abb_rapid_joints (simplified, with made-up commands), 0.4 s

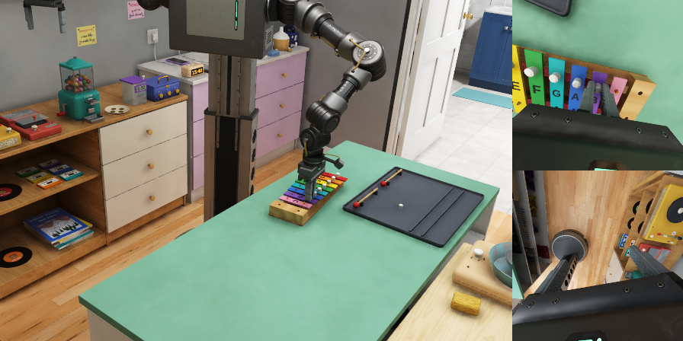R joints -2 128 1 118 -69 32 125, 349 -528 1285, 0 0 -100, 0 -100 0, 110. L joints 66 55 -112 94 -49 -16 19, 412 424 838, 1 1 -100, 96 -28 0, 13. Torso joints 896. Base. Camera 1979 585 1688, -88 -19 -44, -24 97 5
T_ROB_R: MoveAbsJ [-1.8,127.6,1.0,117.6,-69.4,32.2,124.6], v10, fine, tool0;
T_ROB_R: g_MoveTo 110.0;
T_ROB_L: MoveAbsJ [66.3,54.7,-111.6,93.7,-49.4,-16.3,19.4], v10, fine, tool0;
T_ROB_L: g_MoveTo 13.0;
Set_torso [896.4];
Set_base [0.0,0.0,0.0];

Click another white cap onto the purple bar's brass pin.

T_ROB_R: MoveAbsJ [-1.5,127.6,0.9,117.5,-69.5,32.3,124.4], v10, fine, tool0;
T_ROB_L: MoveAbsJ [66.9,55.2,-111.3,94.8,-50.3,-16.5,19.9], v20, fine, tool0;
T_ROB_L: g_MoveTo 0.4;
